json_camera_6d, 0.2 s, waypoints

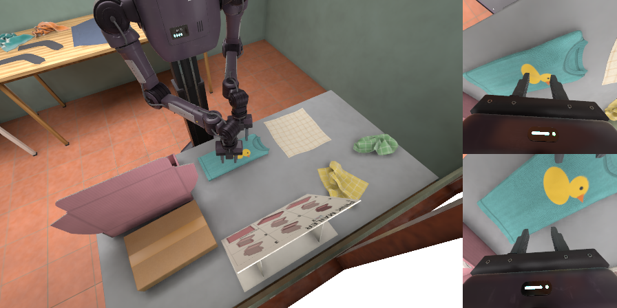R -11 28 960, -1 55 83, 100 -3 3, 45. L 47 -76 1029, 8 75 66, 100 -7 -4, 43. Base. Camera 885, -4 -56 -83
{"right": {"position": [-0.011, 0.028, 0.960], "rotation": [-0.042, -0.834, 0.550, 0.999, -0.028, 0.034], "gripper": 0.045}, "left": {"position": [0.047, -0.076, 1.029], "rotation": [-0.019, -0.663, 0.748, 0.996, -0.074, -0.040], "gripper": 0.043}, "base": [0.000, 0.000, 0.000]}

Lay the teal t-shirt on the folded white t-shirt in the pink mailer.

{"right": {"position": [0.000, 0.023, 0.965], "rotation": [-0.168, -0.816, 0.553, 0.986, -0.146, 0.085], "gripper": 0.045}, "left": {"position": [0.030, -0.076, 1.031], "rotation": [-0.139, -0.615, 0.776, 0.984, -0.177, 0.036], "gripper": 0.048}, "base": [0.000, 0.000, 0.000]}
